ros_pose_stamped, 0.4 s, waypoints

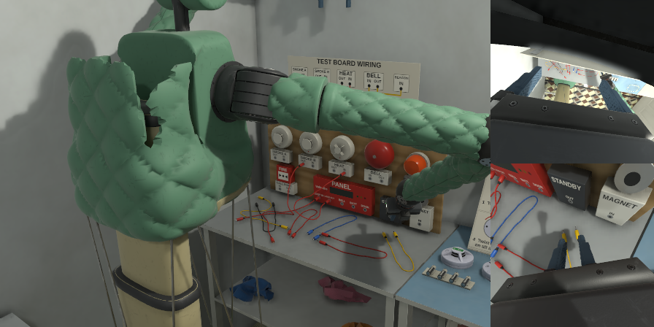R 687 -344 102, 52 42 -75, 62 -78 -1, 24. L 882 34 812, 0 0 -100, 0 -100 0, 110. Camera -861 -1030 921, 70 63 -34, 65 -76 -6
right_pose: {position: {x: 0.6871, y: -0.3444, z: 0.1018}, orientation: {x: -0.883, y: -0.306, z: -0.336, w: 0.119}}
right_gripper: {position: 0.0236}
left_pose: {position: {x: 0.8825, y: 0.0338, z: 0.8125}, orientation: {x: -1.000, y: 0.000, z: 0.001, w: 0.001}}
left_gripper: {position: 0.1100}

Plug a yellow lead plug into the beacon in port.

right_pose: {position: {x: 0.6853, y: -0.3573, z: 0.0680}, orientation: {x: -0.879, y: -0.314, z: -0.338, w: 0.121}}
left_pose: {position: {x: 0.8827, y: 0.0338, z: 0.8123}, orientation: {x: -1.000, y: 0.000, z: 0.000, w: 0.001}}
